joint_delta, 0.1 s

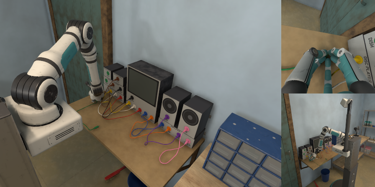R joints -29 63 105 -39 -35 118, 547 378 42, 35 61 -71, 72 -66 -21, 15, tips 0 -16 147, 14 -5 147, 9 13 147, -10 12 147, -15 -5 146. Torso joints 894. Base. Camera -96 -623 853, 63 55 -55, 69 -72 7

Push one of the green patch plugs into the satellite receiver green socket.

R497513485503501501499t500500500i500500500m500500500r500500500l500500500 B500500500
